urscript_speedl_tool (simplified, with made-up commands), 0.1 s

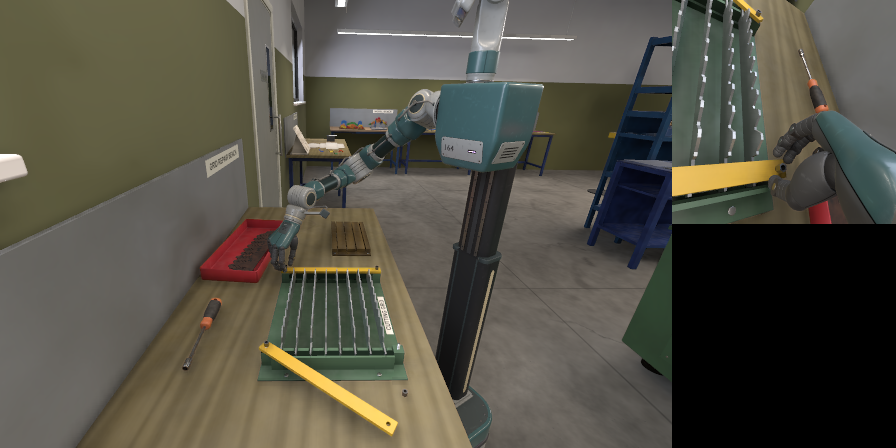R -147 493 856, -1 100 3, -52 2 -85, 21, tips 15 29 124, 24 65 126, 6 65 125, -10 40 66, -21 39 59. Base. Camera 553, 1 38 93, 100 -2 0

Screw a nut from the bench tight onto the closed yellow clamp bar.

speedl(in_tool([0.000, 0.000, 0.000, -0.04, -0.01, -1.58]), a=5)
rq_move(198)
set_thumb([0.000, 0.000, 0.000])
set_index([0.000, 0.000, 0.000])
set_middle([0.000, 0.000, 0.000])
set_ring([0.000, 0.000, 0.000])
set_little([0.000, 0.000, 0.000])
set_base([0.000, 0.000, 0.00])
